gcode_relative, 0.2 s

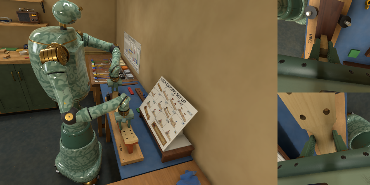R 411 -321 951, 7 1 -100, -98 -21 -7, 45. L 339 15 1001, 0 0 -100, 98 21 0, 19. Base. Camera 368 -1052 1656, 13 85 -51, 99 -11 8

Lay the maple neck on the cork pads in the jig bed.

T1 G91 G1 X0.1 Y0.0 Z-1.0 A-0.1 B0.2 C0.2 S60.1
T2 G91 G1 X-0.5 Y0.1 Z-1.2 A-0.2 B0.0 C-0.3 S39.9
